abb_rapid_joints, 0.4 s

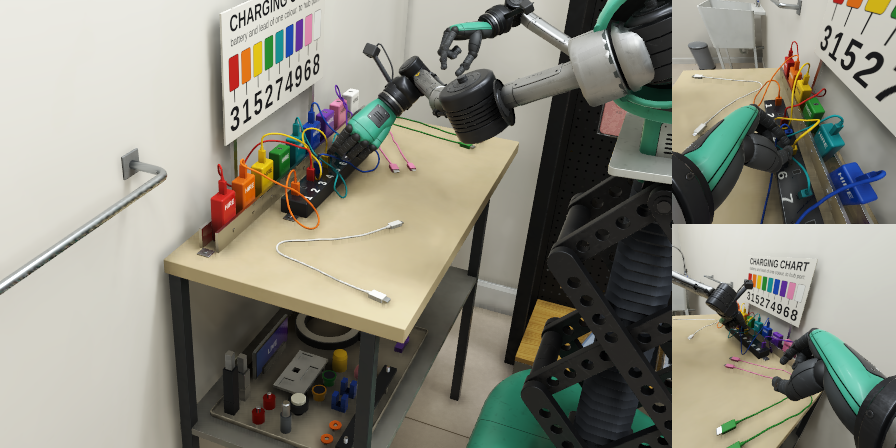R joints 8 30 21 95 90 -82 -36, 462 -303 163, 6 62 -78, 79 45 42, 12, tips 15 28 124, 15 66 126, 7 43 74, -10 40 66, -21 39 60. L joints 63 4 -82 64 13 -102 168, 594 54 76, 65 2 -76, 7 -100 4, 0, tips 16 -40 122, 16 -56 124, 6 -44 69, -10 -40 61, -21 -39 55. Torso joints 308. Base. Camera 20 1405 744, 33 -80 -50, -91 -40 4
T_ROB_R: MoveAbsJ [8.0,29.6,21.5,94.9,90.5,-81.7,-36.1], vmax, fine, tool0;
T_ROB_R: g_MoveTo 11.8;
T_ROB_R: Set_thumb [15.0,28.0,124.4];
T_ROB_R: Set_index [15.3,66.2,125.6];
T_ROB_R: Set_middle [6.6,43.5,74.1];
T_ROB_R: Set_ring [-9.9,39.9,66.2];
T_ROB_R: Set_little [-21.0,38.8,59.8];
T_ROB_L: MoveAbsJ [62.7,4.1,-82.2,64.4,12.9,-101.7,167.8], vmax, fine, tool0;
T_ROB_L: g_MoveTo 0.0;
T_ROB_L: Set_thumb [15.7,-39.5,122.2];
T_ROB_L: Set_index [16.4,-55.8,123.5];
T_ROB_L: Set_middle [6.3,-43.6,69.3];
T_ROB_L: Set_ring [-9.8,-40.1,61.0];
T_ROB_L: Set_little [-20.6,-39.3,55.5];
Set_torso [307.9];
Set_base [0.0,0.0,0.0];

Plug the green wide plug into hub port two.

T_ROB_R: MoveAbsJ [7.9,29.5,21.4,94.8,90.4,-81.6,-36.4], vmax, fine, tool0;
T_ROB_R: g_MoveTo 12.1;
T_ROB_R: Set_thumb [14.9,28.1,124.4];
T_ROB_R: Set_index [15.3,65.9,125.6];
T_ROB_R: Set_middle [6.6,43.5,74.2];
T_ROB_R: Set_ring [-10.0,39.9,66.1];
T_ROB_R: Set_little [-20.7,38.7,59.8];
T_ROB_L: MoveAbsJ [64.5,9.6,-80.1,80.8,14.7,-113.3,167.6], vmax, fine, tool0;
T_ROB_L: g_MoveTo 7.2;
T_ROB_L: Set_thumb [15.1,-31.5,124.8];
T_ROB_L: Set_index [14.9,-62.9,125.6];
T_ROB_L: Set_middle [6.3,-42.6,73.4];
T_ROB_L: Set_ring [-9.8,-40.1,65.5];
T_ROB_L: Set_little [-20.6,-39.3,58.8];
Set_torso [309.3];
Set_base [-0.1,-0.1,0.0];
